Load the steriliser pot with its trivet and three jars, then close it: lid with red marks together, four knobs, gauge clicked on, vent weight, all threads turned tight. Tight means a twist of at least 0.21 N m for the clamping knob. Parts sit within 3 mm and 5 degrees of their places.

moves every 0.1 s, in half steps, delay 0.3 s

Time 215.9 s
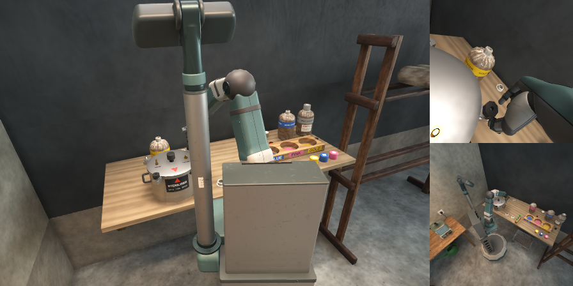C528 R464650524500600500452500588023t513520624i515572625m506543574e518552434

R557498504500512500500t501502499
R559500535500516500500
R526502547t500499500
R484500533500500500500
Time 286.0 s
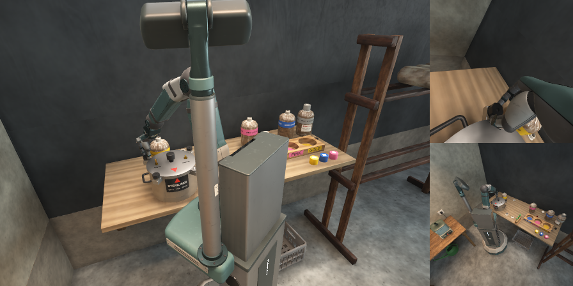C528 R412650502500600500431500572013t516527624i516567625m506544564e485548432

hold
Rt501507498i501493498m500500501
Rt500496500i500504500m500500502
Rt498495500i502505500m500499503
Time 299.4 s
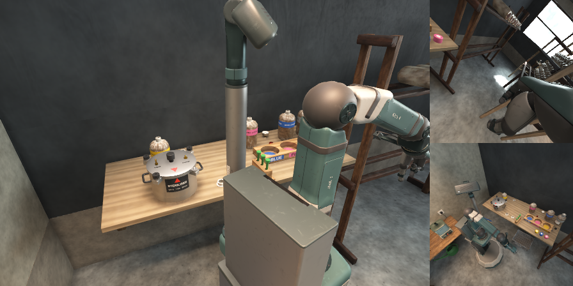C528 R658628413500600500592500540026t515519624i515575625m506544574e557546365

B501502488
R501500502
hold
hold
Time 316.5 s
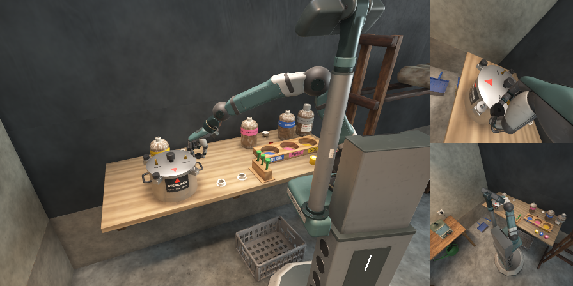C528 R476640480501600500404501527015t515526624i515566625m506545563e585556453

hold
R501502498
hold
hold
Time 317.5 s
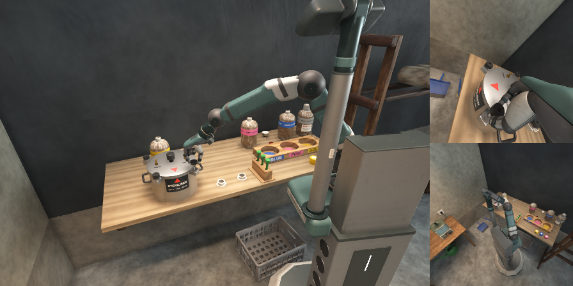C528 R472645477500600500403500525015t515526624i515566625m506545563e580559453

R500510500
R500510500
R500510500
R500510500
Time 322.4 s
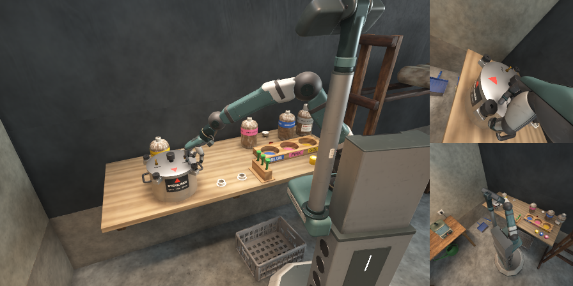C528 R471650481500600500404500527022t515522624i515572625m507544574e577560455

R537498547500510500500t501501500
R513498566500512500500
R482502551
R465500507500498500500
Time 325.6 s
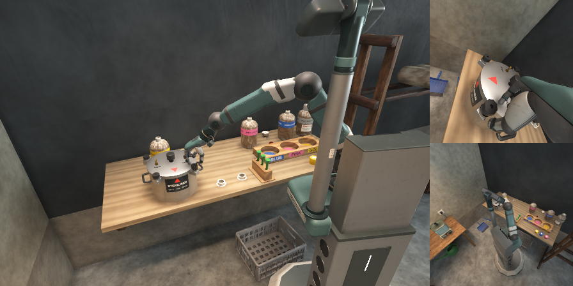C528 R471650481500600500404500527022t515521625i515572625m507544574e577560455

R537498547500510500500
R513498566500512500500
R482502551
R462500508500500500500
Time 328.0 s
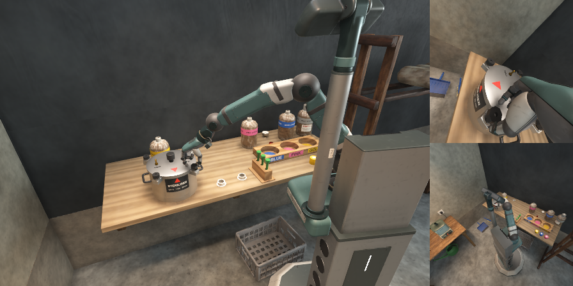C528 R469650476500600500403500524027t510516624i515572625m507544574e576561453

R494502559
R468500526
R462500473500494500500
R474500435500488500500
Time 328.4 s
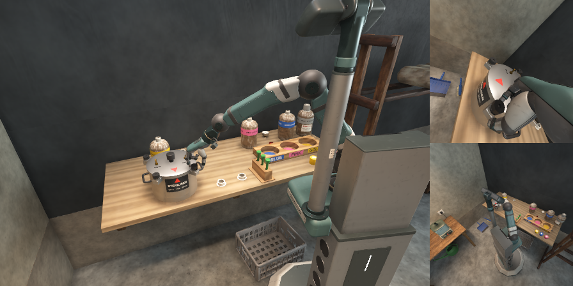C528 R475650479499600500404499527024t516521624i515576626m507544574e580558453

R508498442500490500500
R534500476t505506500
R540500528500506500500t501502500
R528500566499514502500
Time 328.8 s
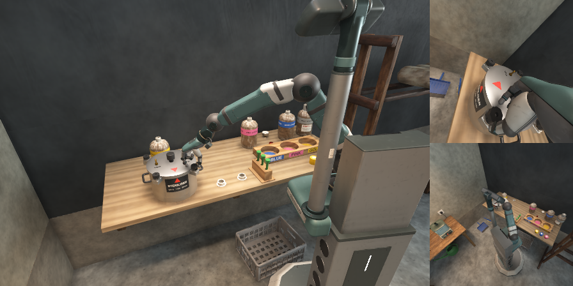C528 R469650476500600500403500524027t511516625i515572625m507544574e576561453

R494502559
R468500526i500495500
R461500475501494498500i500499500
R474500435500488500500
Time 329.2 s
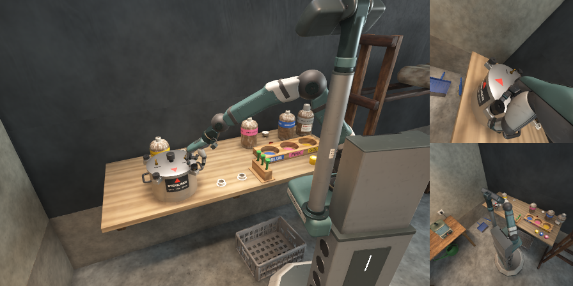C528 R475650479499600500404499527024t516521624i515576626m507544574e580558453

R508498442499490502500
R532500474t506506500
R540500528500506500500t502502500
R528498566500514500500t500501500
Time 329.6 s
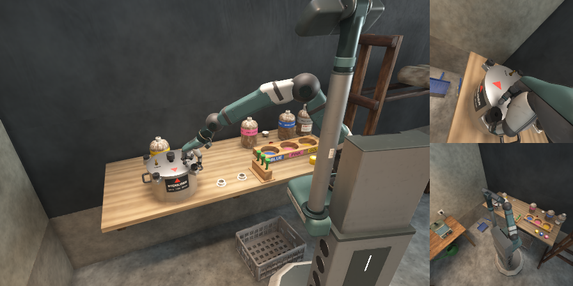C528 R469650476500600500403500524027t511516625i515572625m507544574e576561453

R494502561
R467502528i499495500
R462500473500494500500i500499500
R474500435500488500500
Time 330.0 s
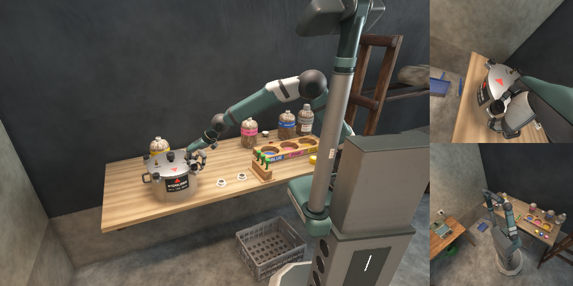C528 R475650479499600500404499527024t516521625i515576626m507544574e581558453

R508498442500490500500
R532500474t506506500
R540500528500506500500t502502500
R528498566500514500500
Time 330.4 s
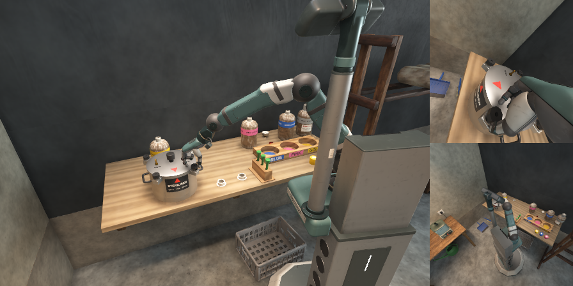C528 R469650476500600500403500524027t511516625i515572625m507544574e576561453

R494500559t499500500
R466500526i499495500
R462500473500494500500i500499500
R474500435500488500500
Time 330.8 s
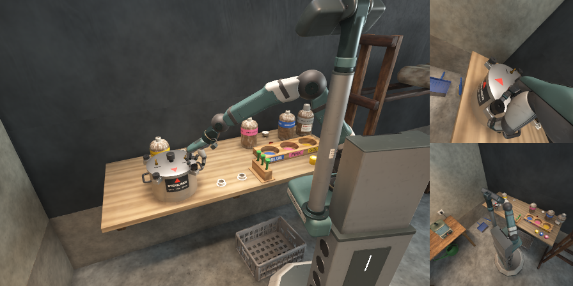C528 R475650479500600500404500527024t516521625i516576626m507544574e580558453

R508498442501490502500
R532500474t506506500
R540500528500508500500t502503500
R527498568498514499500t501501500
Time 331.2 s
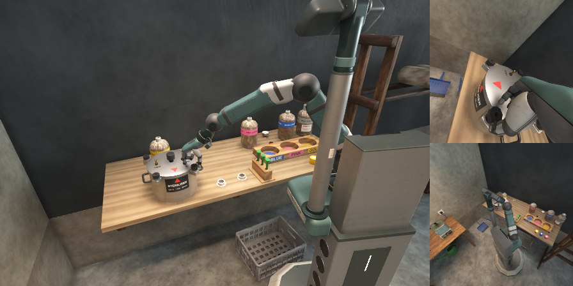C528 R469650476501600500403501524027t511516625i515572626m507544574e576561453

R494502561
R468500526i499495499
R462500473500494500500i500499500
R474500435500488500500
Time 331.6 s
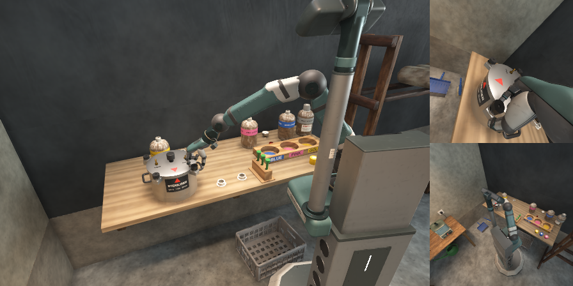C528 R475650479500600500404500527023t516522625i516576626m507544574e580558453

R508498442499490502500
R532500474t505506499
R540500528500506500500
R528498566500514500500t500500499
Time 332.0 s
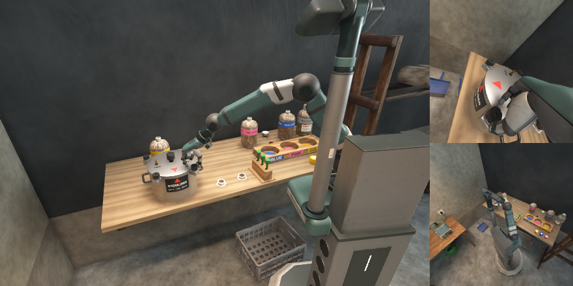C528 R469650476500600500403500524027t511516625i515572626m507544574e576561453

R494502559t499499500
R468500526i499495499
R460500472500494500500i500499500
R474500435500486500500
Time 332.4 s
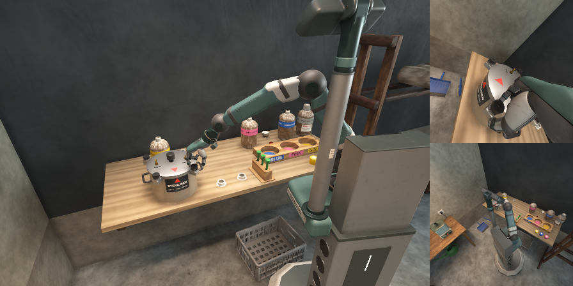C528 R475650479499600500404499527023t516522624i516576626m507544574e580558453

R508498442t504503500
R534500474t506507500
R540500528500506500500t502503500
R526498565500514500500t500501500
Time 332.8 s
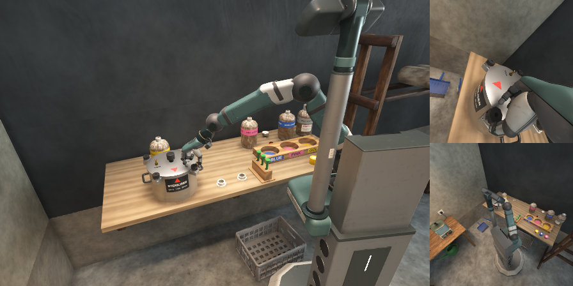C528 R469650476500600500403500524027t511516624i515573626m507544574e576561453

R494500561
R467500528i499495499
R462500473500494500500t500499500i500499499
R474500435500488500500
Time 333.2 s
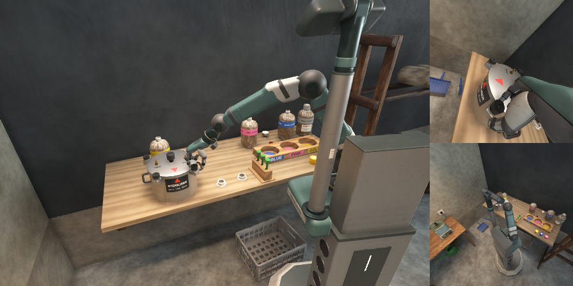C528 R475650479500600500404500527023t516522624i516576626m507544574e580558453

R508498442500490500500t504502500
R532500474t506506500
R540500528499506502500t502503500
R529498562499512502500t500501500
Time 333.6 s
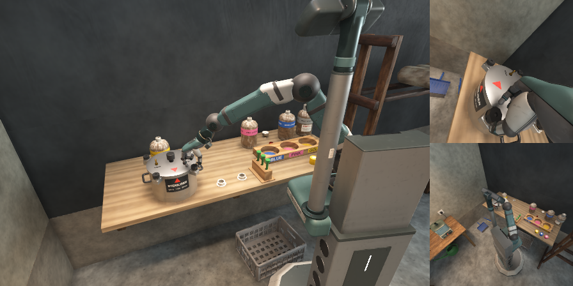C528 R469650476500600500403500524027t511516624i515572625m507544574e576561453

R500500537i499497500
R481500495501498498500i499495500
R480500482
R491500493500498500500i500499500
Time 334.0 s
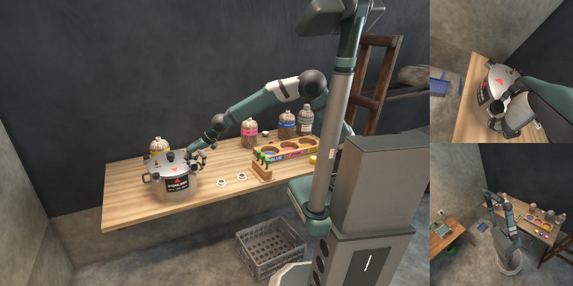C528 R475650478499600500404499527024t516522624i516577625m507544574e581558453

R500500500
hold
hold
hold
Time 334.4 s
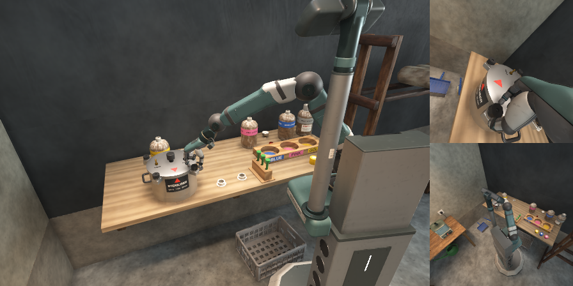C528 R472650477500600500403500526021t515522624i515572625m507544574e578560453

Rt500505500i500495500
hold
Rt500505500i500495500
Rt500499500i500495500
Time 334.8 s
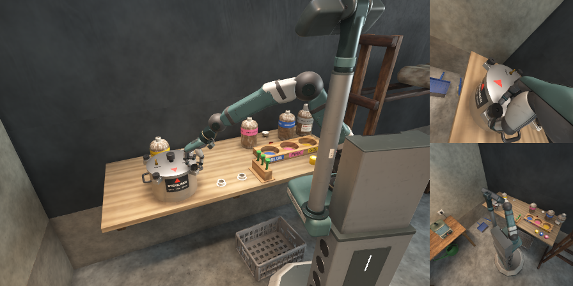C528 R472650477500600500403500526021t515522624i515572625m507544574e578559453

Rt500501500i500499500
Rt500507499i501495499m500500499
Rt501513497i502490497m500500497
Rt501515496i502488496
Rt501513496m500500497
Rt501514497i501487497m500500497
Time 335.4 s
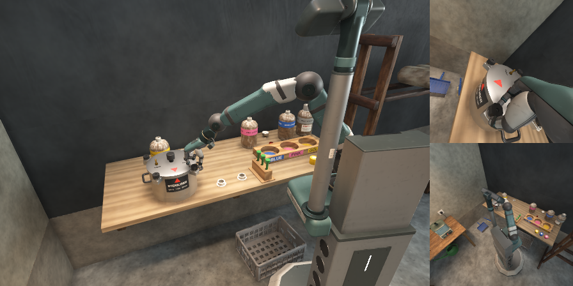C528 R472650477500600500403500526015t515525625i515567626m507544573e578559453

Rm500500497
Rm500500497
hold
Rm500500497
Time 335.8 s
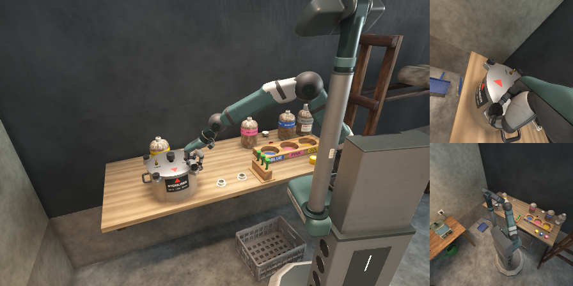C528 R472650477500600500403500526014t516526624i515566625m507544569e578559453

hold
Rt501514496m500500497
hold
hold
Rm500501499
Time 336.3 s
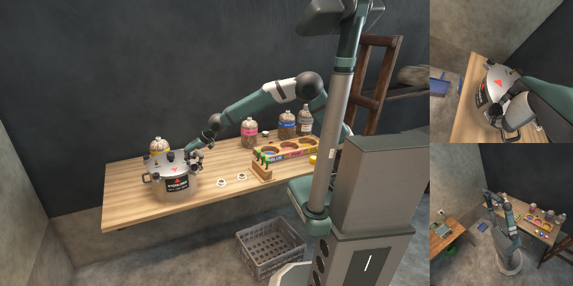C528 R472650477500600500403500526014t515526625i515566625m507544565e578559453

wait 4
Rt500507498i501493498m500500501
Rt500496500i500504500m500500502
Rt498496500i502505500m500500503
Rt492498500i507503500m500500503
Rt486502500i513498500
Rt484507500i515493500m500500502
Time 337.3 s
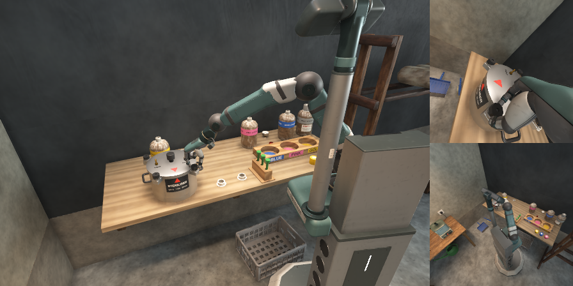C528 R472650477500600500403500526017t515524624i515568625m507545564e578559453

Rt489508500i510492500
Rt499510500i502490499m500500502
Rt508513499i495487497
Rt511514499i492486496
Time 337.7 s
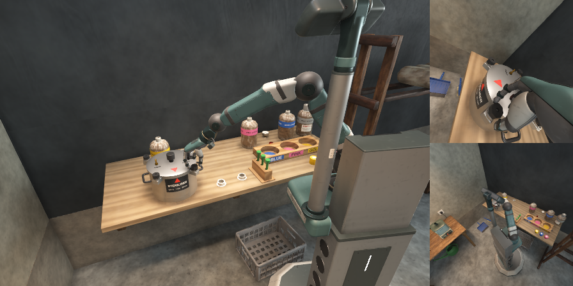C528 R472650477500600500403500526014t499526625i530566626m507545567e578559453

Rt512508500i493489497
Rt512508499i493489496
Rt512508499i493490496
Rt513509498i493489496
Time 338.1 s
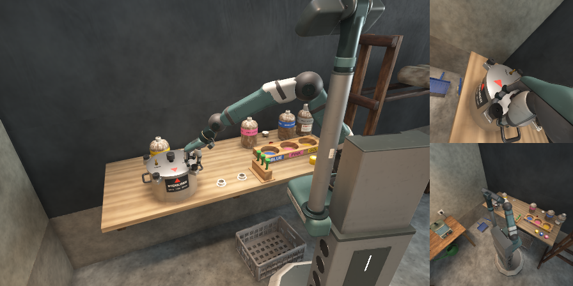C528 R472650477500600500403500526004t500533625i530560626m507545569e578560453

Rt513510497i492489495m500500501
Rt514511496i492489495
Rt514512496i493488495
Rt513514496i495487496
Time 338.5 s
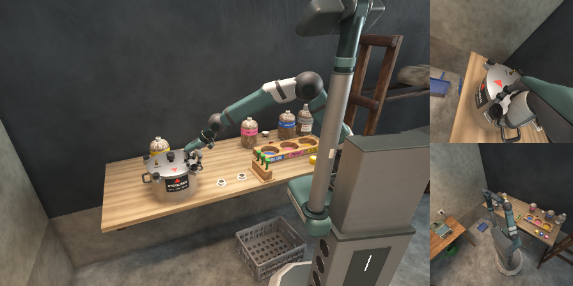C528 R472650477500600500403500526009t504530625i527562626m507545569e578559453

Ri497486496
Rt504499500i497501500
Rt503496500i499504500
Rt502496500i500504500
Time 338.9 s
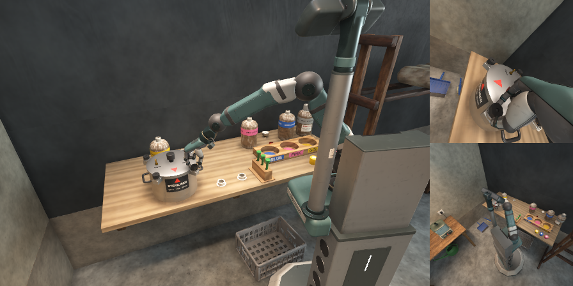C528 R472650477500600500403500526014t512526625i517566626m507545570e578560453

Rt497498500i505502500
Rt489502500i511499500
Rt484506500i515495500
Rt486508500i513493500
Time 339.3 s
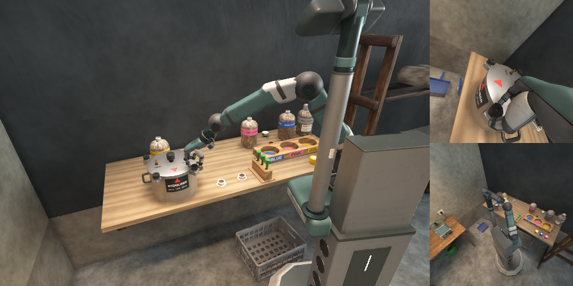C528 R472650477500600500403500526020t515522625i516570626m507545570e578559453

Rt494509499i505491499
Rt504512499i497488498
Rt511514498i492486496
Rt513509500
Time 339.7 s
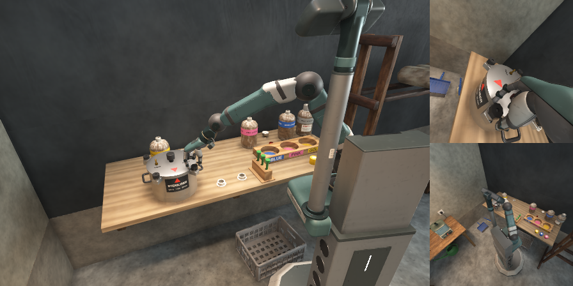C528 R472650477500600500403500526012t498528625i532564626m507545570e578559453

hold
Rt512508499i493489496
Rt513509498i492489495
Rt514509497i492489495
Rt515510497i492489495
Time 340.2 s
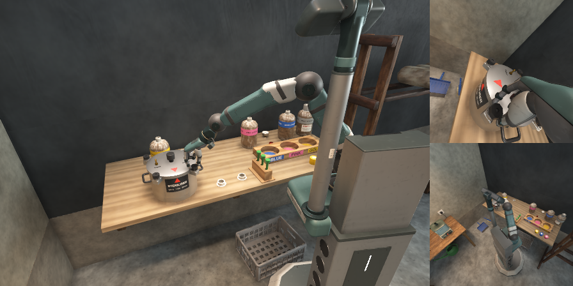C528 R472650477500600500403500526005t501532625i530561626m507545570e578560453

Rt516511497i493488496
Rt516512497i494488496
Rt516513497i496487496
Rt512498501i496501500
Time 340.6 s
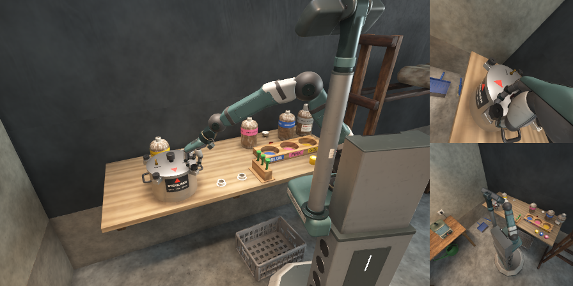C528 R472650477500600500403500525009t502530624i524563626m507545570e578560453

Rt511496501i497504500
Rt508495500i498506500
Rt500497500i502503500
Rt492499500i508500500
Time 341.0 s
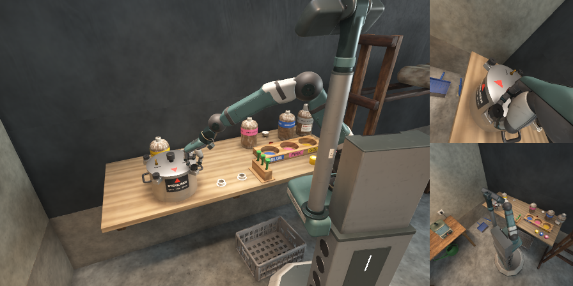C528 R472650477500600500403500525014t507526624i517565626m507545570e578560453

Rt486504500i514496500
Rt485508500i515493500
Rt491509500i509492500
Rt500511500i500490499
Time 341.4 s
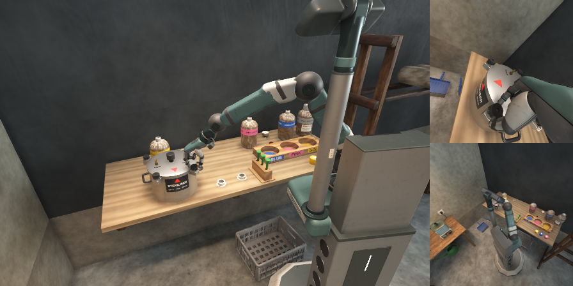C528 R472650477500600500403500526020t512522625i519570626m507545570e578559453

Rt508513499i493487497
Rt511514498i492486495
Rt512507499i494489496
Ri493489496
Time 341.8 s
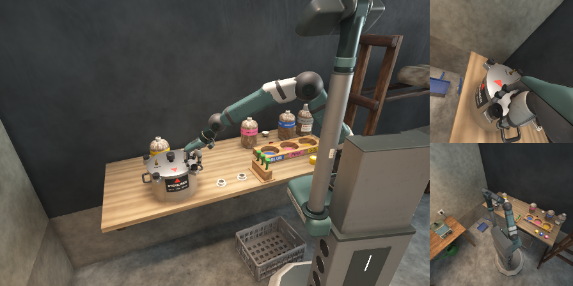C528 R472650477500600500403500526007t498531625i532561626m507545570e578559453

Rt513507499i493490496
Rt514508498i492490495
Rt515508498i492490495
Rt517509498i492490496
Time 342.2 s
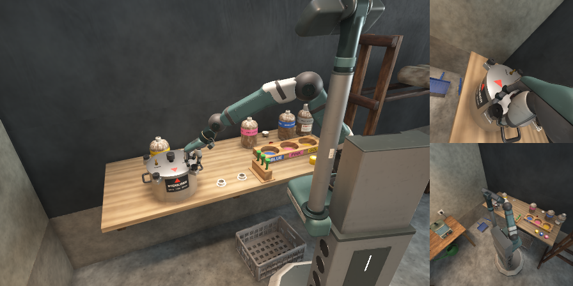C528 R472650477500600500403500526004t501533624i530560626m507545570e578560453

Rt518510498i493489496
Rt519511498
Ri496488496
Rt516508499i497491497
